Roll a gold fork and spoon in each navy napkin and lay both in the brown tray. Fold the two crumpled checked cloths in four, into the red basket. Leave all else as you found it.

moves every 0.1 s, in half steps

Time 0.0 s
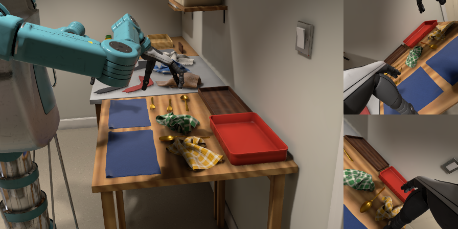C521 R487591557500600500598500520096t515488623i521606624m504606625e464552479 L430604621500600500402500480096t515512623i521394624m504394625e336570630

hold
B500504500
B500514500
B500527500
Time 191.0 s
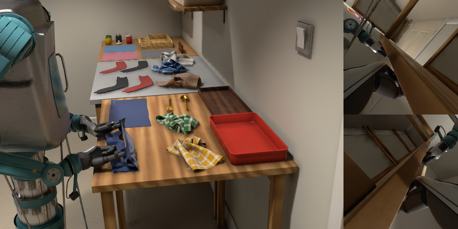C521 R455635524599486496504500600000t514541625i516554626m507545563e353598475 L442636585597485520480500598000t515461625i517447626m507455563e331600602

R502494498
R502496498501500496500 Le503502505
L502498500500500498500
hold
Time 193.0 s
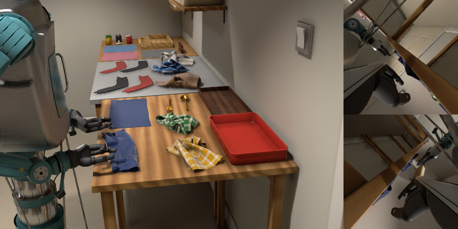C521 R447633520600496500500500600015t515526624i515568625m507544574e350592463 L434634585598496521479500598015t515474624i515432626m506457574e323594612

R491492496501494516500 L490490500497500516500
R494494499500496510500 L494492499498500510500
R498498500
L500500500
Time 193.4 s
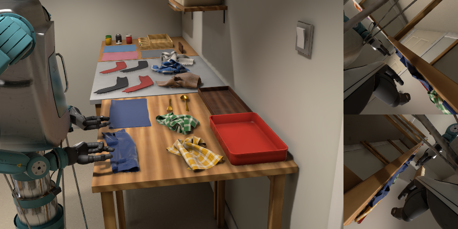C521 R446633519600504503497500600015t515526624i515568625m507544574e350590458 L432633585598504521479500598015t515474624i515432626m506457574e321591615

hold
R502500500500500502500 L500500500500500502500
R504498501500496512500 L504498501495500513500
R506498499497492524500 L508498502493502525500
R508498500495490532500 L510496502494502531500
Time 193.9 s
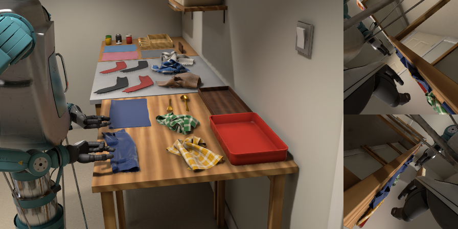C521 R447633519599513506494501600015t515526624i515568625m507544574e352589453 L433633585597514520480501598015t515474624i515432626m506457574e322590620

R510496500495490532500 L508496500493500533500
R510496500495490532500 L508496500493500533500
R510498502497492532500 L510496500494500531500
R510498502497492532500 L510498502494500531500
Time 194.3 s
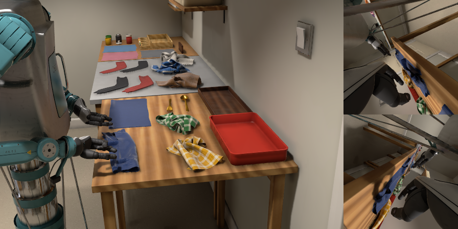C521 R448633520592536511487501599015t515526624i515568625m507544574e363588441 L435633585591538519480500598015t515474624i515432626m506457574e329590635

R510498500495490532500 L510498502494500531500
R508498500495490532500 L508498502493500533500
R508498500495492532500 L508498500493500533500
R506498501495496532500 L506500499494500531500
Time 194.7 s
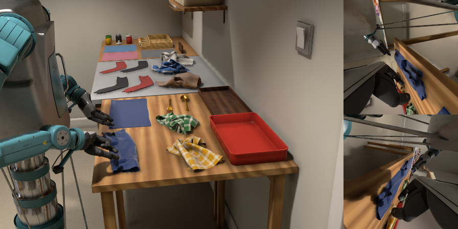C521 R450633520580558516481501598015t515526624i515568625m507544574e380587431 L436633585579559517479500598015t515474624i515432626m506457574e342590648

R506498501495498534500 L504500501494502531500
R504498503493500533500 L502500500491500533500
R504500503493500533500 L502500498493500533500
R504500503493500533500 L503500496493500533500
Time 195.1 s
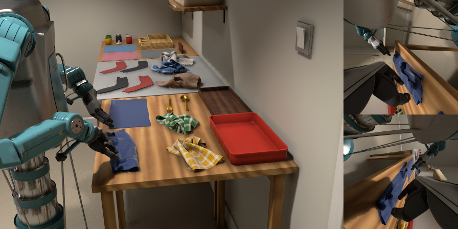C521 R450634520564576513480500598015t515526624i515568625m507544574e393588428 L436634585562577513479500598015t515474624i515432626m506457574e354590654

R506500501493500533500e552508507 L504500499494500531500
R506500501494500531500 L504500499494500531500
R504502503494500531500 L502500498491500533500
R500502502493500533500 L499502496491500533500
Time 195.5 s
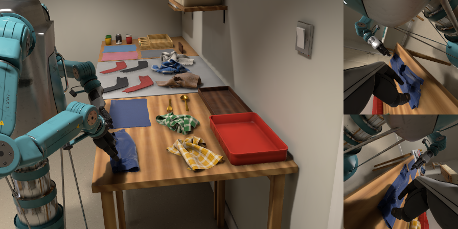C521 R450635521543590508480500598015t515526624i515568625m507544574e404589430 L436634584542590509479500598015t515474624i515432626m506457574e365591657

R496502501493500533500 L495504497493500533500
R494502501493500533500 L493502494494500531500
R494504501493500533500 L493502494494500531500
R496504501493500533500 L493504494493500533500
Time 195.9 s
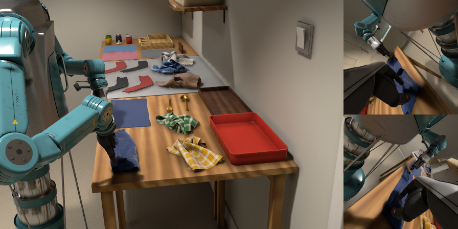C521 R448635521520598503480501598015t515526624i515568625m507544574e412591434 L434635583520598504479500598015t515474624i515432626m506457574e373591657

R496504501494500529500 L493504496494500531500
R498502500496500518500 L496502497494500517500
L498500498497500505500
R500500500500500502500
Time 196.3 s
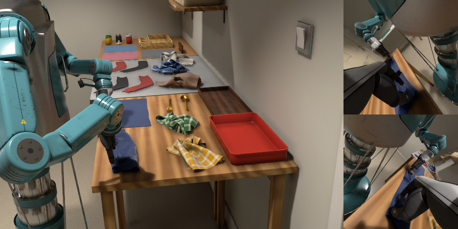C521 R447636520506600500480501598015t515526624i515568625m507544574e416592436 L432636582505600500479501598015t515474624i515432626m506457574e377592656

hold
hold
R498500500
R496500497 L496500497 B502501500
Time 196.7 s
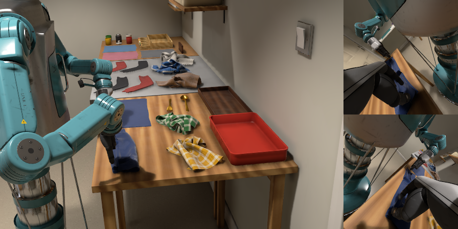C521 R447636520505600500480501598015t515526624i515568625m507544574e416592436 L432636582505600500479501598015t515474624i515432626m506457574e377592656

R491500492 L491500494 B504502500
R488500489 L488500489 B507504500
R484500487 L484500487 B510505500
R483500484 L481500484 B511506500
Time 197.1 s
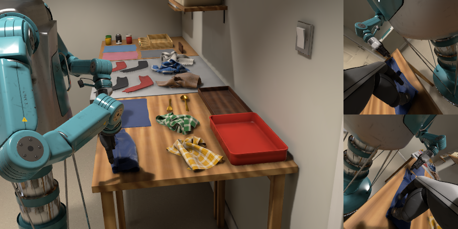C521 R447636520505600500480501598015t515526624i515568625m507544574e417590436 L432636582505600500479501598015t515474624i515432626m506457574e378593657

R481500484 L479500483 B511506500
R479500483 L481500484 B511506500
R483500484 L483500484 B510505500
R488500489 L486500487 B508504500
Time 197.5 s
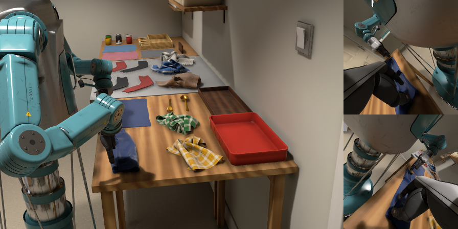C521 R447636521505600500480501598015t515526624i515568625m507544574e418587435 L433636583505600500479501598015t515474624i515432626m506457574e380594659

R491500492 L491500492 B505503500
R495500495
L498500500
hold
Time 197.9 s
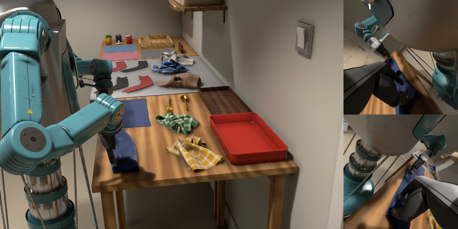C521 R447636520505600500480501598015t515526624i515568625m507544574e419585435 L432636583505600500479501598015t515474624i515432626m506457574e381594660

hold
hold
R500508502501500496500 L499506494501492496500
R500514502502500490500 L499512487504484493500
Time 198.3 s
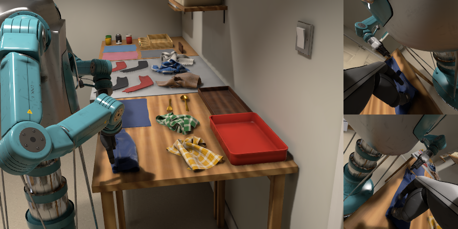C521 R447637521506600501480501598015t515526624i515568625m507544574e418586435 L432636582506600501477501597015t515474624i515432626m506457574e380595659

R500518502502500488500 L497516485504482491500
R502518502504500491500 L497516487504482491500
R502518502503500495500 L498516489502486492500
R500518500501500496500 L499518494501490496500
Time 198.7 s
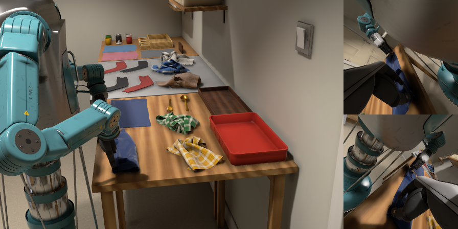C521 R447640521513599503480500598015t515526624i515568625m507544574e415586434 L432640579512599504465500594015t515474624i515432626m506457574e374598655

R500518500 L499520496
R500516500 L498520498
R500510502 L500514500
R500504500t500503500i500498500
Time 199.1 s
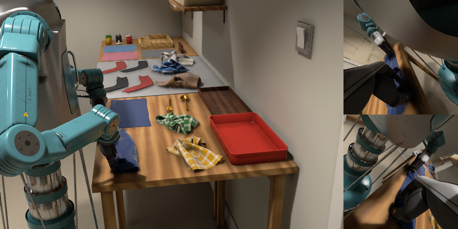C521 R447644521514599503480500598015t515526624i515568625m507544574e414587435 L432644579513599505463500593015t515474624i515432626m506457574e372599654

Rt501507499i501494499m500500498
Rt501510498i501491498m500500497
Rt501507499i501493499
Rt499495501i499504501m499500502
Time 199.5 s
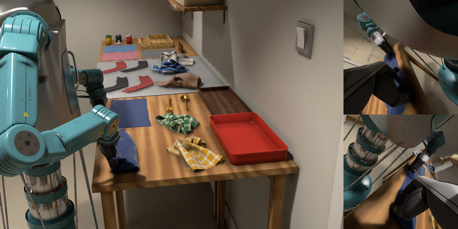C521 R447644521514599503480500598003t516534623i516560624m507544571e414587435 L432644579513599505463500593015t515474624i515432626m506457574e372599654

Rm499500502
hold
Rm500500501
hold
Ri500501500
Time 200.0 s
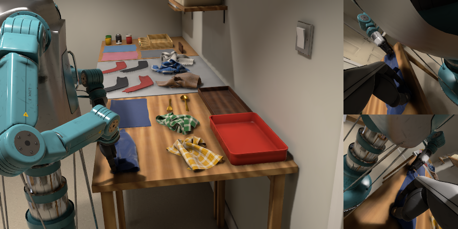C521 R447644521514599503480500598013t515527624i515566625m506544574e414587435 L432644579513599505463500593015t515474624i515432626m506457574e372599654

R500502500 L500502500
R500506500 L500504500
R500506500 L500506500
R500506500 L500508500
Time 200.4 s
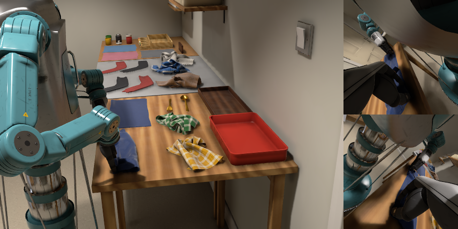C521 R447644521514599503480500598014t515526624i515567625m506544574e414587435 L432644579513599505463500593015t515474624i515433626m506457574e372599654

Rt501500500 L500508500
R500506500
hold
Ri500501500 Lt500499501
hold
Ri499502500
Ri499502501 Lt500498500
Rt501503500i500499500 Lt500495500i500503500
Rt500505500i500496500 L500508500500500500500t500493500i500505500
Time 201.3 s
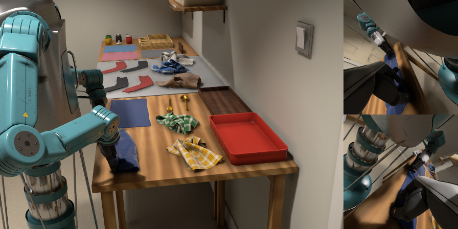C521 R447644521514599503480500598013t515527624i515566625m506544574e414587435 L432644579513599505463500593013t514473625i515433626m506457574e372599653

R500506502i500495500 L500506500i500506500
Rt500505500 L500506498t501493500i501506500
R500506502t501505500i501495500 Lt502493499i501506500
Rt501505500i501495500 L502506498t502493499i501506500
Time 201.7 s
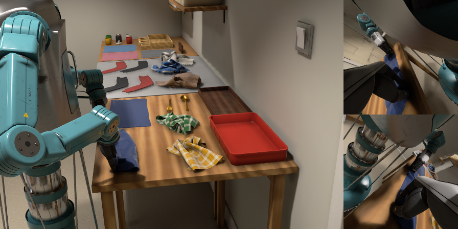C521 R447644522514599503480500598006t514532624i515562626m506544574e414587435 L432644578513599505463500593003t514466625i516440626m506457574e372599653

R500506500t501505500i501495500 L500506498t501493499i500507499
R500506500t501505500i501494500 L500506498i501507500
R500506500t501505500i501493500 Lt500496500i501507500
R500506500t500505500i501493500 L500506500t500496500i501507499
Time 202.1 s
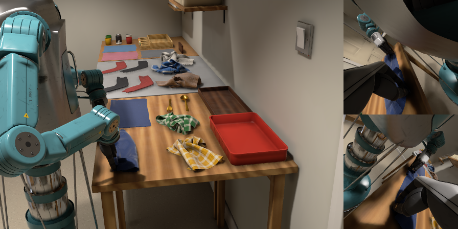C521 R447644523514599504480499598000t515537625i516559627m506544574e414588436 L432644578513599505463501593000t515461625i516445626m506457574e373599653

R500506500t500505500i501492499 L500506498t500495500i501508498
Rt500505500i501491498 Li500504499
Rt500506500i501491498 Lt502490497i502511497m500500499
Rt500506500 Lt502482493i503518493m500500497
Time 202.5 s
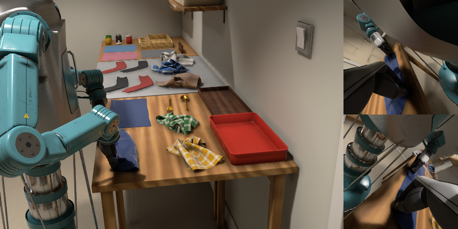C521 R447644523514599503480500598000t515541625i516554626m506544574e414588436 L432644578513599505463500593000t514461625i516447626m506457574e373600652

R500508498t500505498 Lt503477491i504524490
R500508498t501513495i502485495m500500498 Lm500500497
R500506498t502522491i504477490m500500497 Lm500500497
Rt503525491i505475489m500500497 L502506502t503478491m500500497
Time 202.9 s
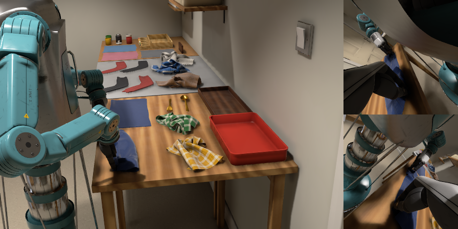C521 R447644523514599503480500598000t515541625i516553626m506544572e414588436 L432644577513599505463500593000t513461625i518448626m506456570e373600652

Rm500500497 Li503523490m500500497
Rm500500497 Lm500500497
Rm500500497 Lm500500497
Rm500500497 Lm500500497
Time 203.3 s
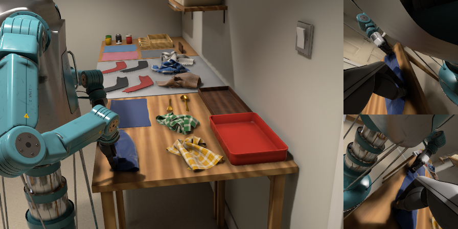C521 R447644523514599503480500598000t514542625i516554626m506544569e414588436 L432644577513599505463500593000t512461625i516448626m506456566e373600652

R500506498500500502500m500500497 Lm500500497
R502502498499500506500m500500497 L503502505499504504500
R502498498498500512500m500500497 L502498509498506510500m500499498
R502496498497500514500m500500497 L504496509498508512500
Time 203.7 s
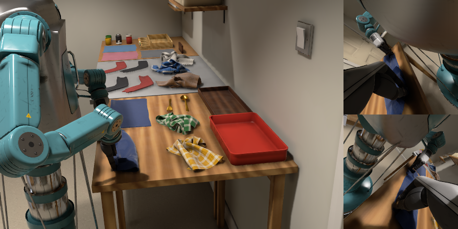C521 R447644522509600502480500598000t514542625i516554626m506544565e416588436 L432644578508600504466500594000t512461625i516448626m506456563e375599654

R503494496497500514500t502520492i504477490m500501498 L503492507496508511500
R503492496497500514500t502514495i503483494m500501498 L503490507496508511500
R502492498498500512500t501512496i502485495 L502492509496506511500
R502494498i502485495 L501496504498504508500
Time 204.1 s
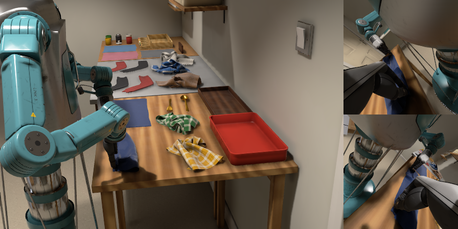C521 R448642522500600500480500598000t514542625i516553626m506545563e419589437 L433642580501600500471500596000t512461625i516448626m506455563e380598656

L500498500
hold
L500500500
hold
R500500500500500502500 L501500504
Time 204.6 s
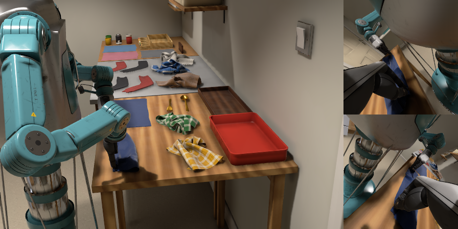C521 R448642521500600500480500598000t514542625i516553626m506545563e420588437 L433642580500600501471499596000t512461625i516448626m506455563e381598656

R500500498499500504500 L501500506500502502500
R501500496499500504500 L501500506497502504500
R501500494499500504500 L501500506497502505500
R501498496499500504500 L501498506499502504500
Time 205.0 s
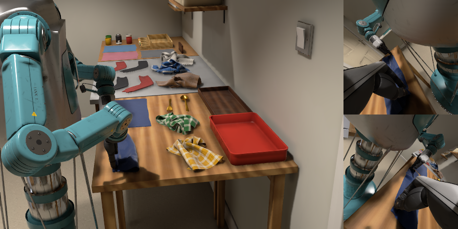C521 R447642521496600499480500598000t514542626i516553626m506545563e420588437 L433642581497600499473500596000t512461625i516448626m506455563e381597657

R503498496 L503498507499502504500
R503500496499500504500 L503498507499502504500
R501500496 L503500507499504504500
R501498496499500504500 L501500506
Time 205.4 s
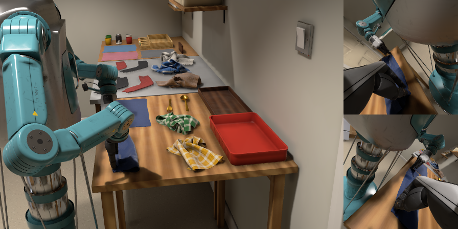C521 R448642520494600499480500598000t514542626i516553626m506545563e421588437 L433641583495600499475500597000t512461625i516448626m506455563e383596658

R501498496499500504500 L501500506499502504500
R503500496499500504500 L501498506499502504500
R503500496499500504500 L503498507499502504500
R501498496499500504500 L503500507499502504500
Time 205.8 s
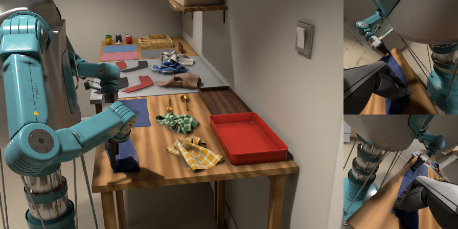C521 R448641519491600498480500598000t514542626i516553626m506545563e422588437 L433641584492600498476500597000t512461625i516448626m506455563e384595659

R501498496 L501500506499502504500
R501500496499500504500 L501498506499502504500
R503500496 L501498506499502504500
R503500496499500504500 L503500507499502504500
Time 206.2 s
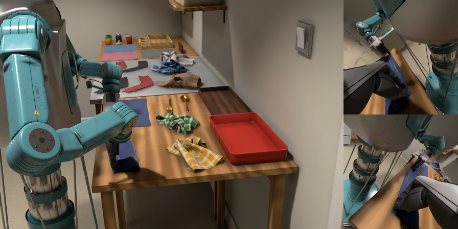C521 R448641518489599498480500598000t514541626i516553626m506545563e423587437 L434641585489599498478500597000t512461625i516448626m506455563e385594660

R501498494499500504500 L500500508499502504500
R501498494499500504500 L500500508499504504500
L501500506
R500500498500500502500t502514495i503485494 L501500504
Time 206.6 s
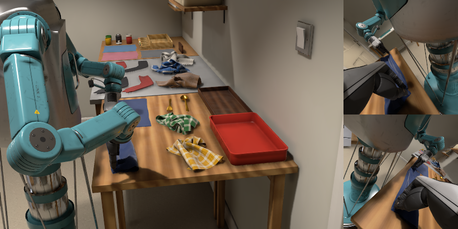C521 R448641517487599497480500598000t514542625i517551626m506545563e423587437 L434641587487599497480500598000t512461625i516448626m506455563e386594661

Rt502515495i502485494
R500500500t503518494i503483493
Rt503519493i503481492
Rt503510496i502490496m500500501
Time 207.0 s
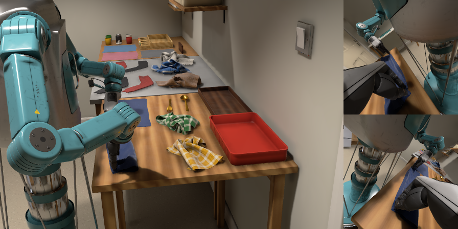C521 R448641517486599497480500598000t513543625i517551625m506545563e423587437 L434641587487599497480500598000t512461625i516448626m506455563e386594661

Rt503508496i501492497m500500503
Rt503509497i501492497m500499504
Rt503515494i502486494m500500501
Rt503510497i502491497m500500497
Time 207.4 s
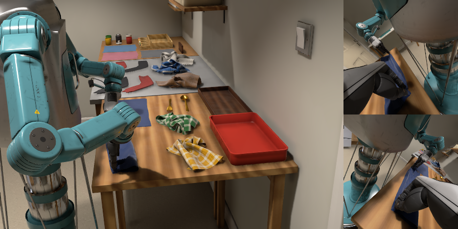C521 R448641517486599498480500598000t513542625i517551625m506544565e423587437 L434641587487599497480500598000t512461625i516448626m506455563e386594661

Rt502504498i501497499m500501497
Rm500500501
Rt502503498m500499504
hold
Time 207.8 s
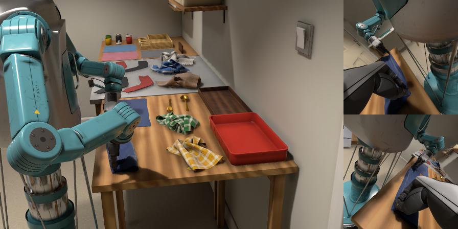C521 R448641517486599498480500598000t514541624i517552626m506544566e423587437 L434641587487599497480500598000t512461625i516448626m506455563e386594661

R500500502500500498500t501502499i500499500m500500503
R498498508500500492500t501493500i499508501m500500504
R496498511500500488500t501483500i499516500m500500506
R495498513502500488500t501481500i499519500m500500506
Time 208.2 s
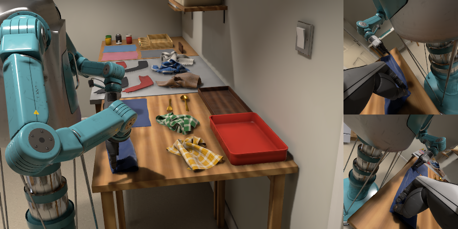C521 R448641519492600498480501598005t515532624i517560627m506544571e422587437 L434641587487599497480500598000t512461625i516448626m506455563e386594661

R495498513503500486500i499516499
R497498514503500486500i499509499
R495498513502500488500t500498500
R497498514502500492500
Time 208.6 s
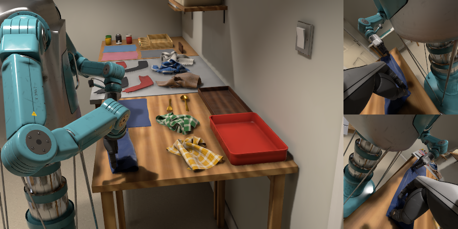C521 R448640522501600500480501598022t515522624i516572626m506544574e420588437 L434641587487599497480500598000t512461625i516448626m506455563e386594661

R497502514
R500504512500500502500t500501500
R500504510499500504500
hold
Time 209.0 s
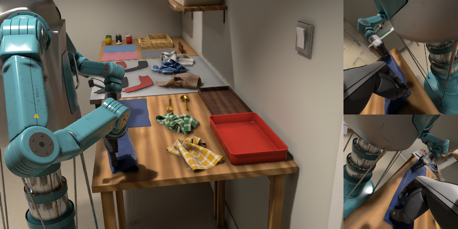C521 R448641524500600500480501598021t515522624i516572626m506544574e421590439 L434641587487599497480500598000t512461625i516448626m506455563e386594661

hold
hold
R500506500
R500512500
R500514500
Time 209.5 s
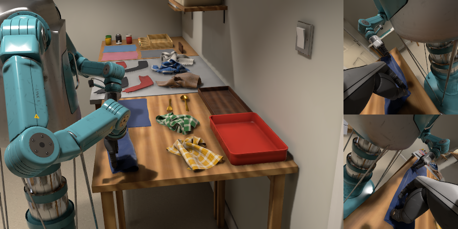C521 R448642524500600500480500598021t515522624i516572626m506544574e420591440 L434641587487599497480500598000t512461625i516448626m506455563e386594661

R500514498
hold
R500502500t501502500i500497500
Rt501506499i500493498m500500498
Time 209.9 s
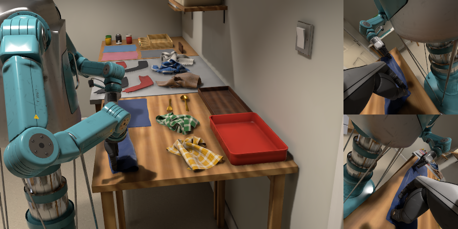C521 R448644524500600500480500598020t515523624i516572626m506544574e420591440 L434641587487599497480500598000t512461625i516448626m506455563e386594661

Rt501510498i501489497m500500497
Ri501492498m500500497
Rt500503500i500497500m500500497
Rt499498501i499502501m500500497
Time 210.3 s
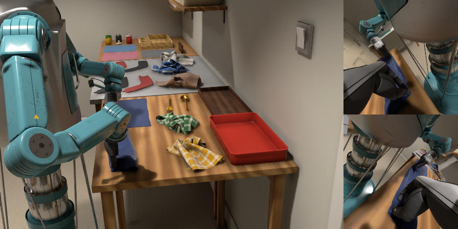C521 R448644524500600500480500598007t516531622i516563624m506544571e420591440 L434641587487599497480500598000t512461625i516448626m506455563e386594661

Rm500500497
R500502500
R500504500t500498501i500501501m500499500
R500506500m500500502
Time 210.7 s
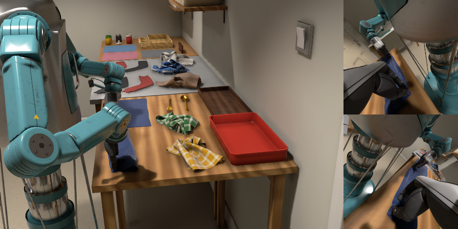C521 R448644524500600500480500598011t515529624i516565624m506544568e420591440 L434641587487599497480500598000t512461625i516448626m506455563e386594661

R500508500i500501501m500500503
R500510500
Ri499500500m500500502 L500500498
R500508498m500500502
